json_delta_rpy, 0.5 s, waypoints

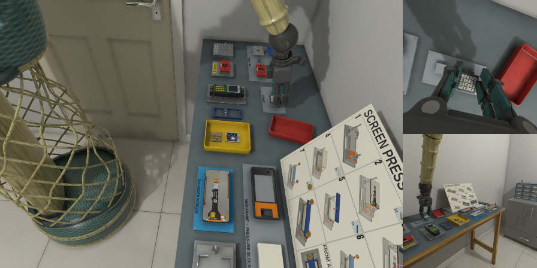R 873 -395 54, 18 -11 -98, -48 -88 1, 40. Base. Camera 303 -920 680, 28 58 -77, 91 -41 3

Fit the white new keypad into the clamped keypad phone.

{"arm": {"position": {"x": -116.7, "y": 99.7, "z": 18.9}, "rotation": {"roll": 0.0, "pitch": 0.1, "yaw": 0.0}, "grip": 0.32}, "base": {"forward": 0.3, "left": 0.0, "turn_left": 0.0}}
